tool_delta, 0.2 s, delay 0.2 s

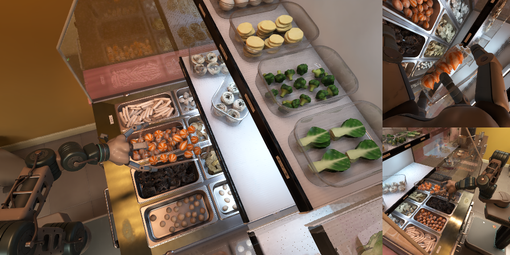R -105 807 289, 79 52 32, 56 -82 -6, 99, tips 0 -126 136, 84 0 161, 0 -8 142, -85 0 160. Camera 879, 6 91 42, 100 -7 0

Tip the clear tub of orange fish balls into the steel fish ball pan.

R580444499512516516485t500500500i485500504m500491491r517500504
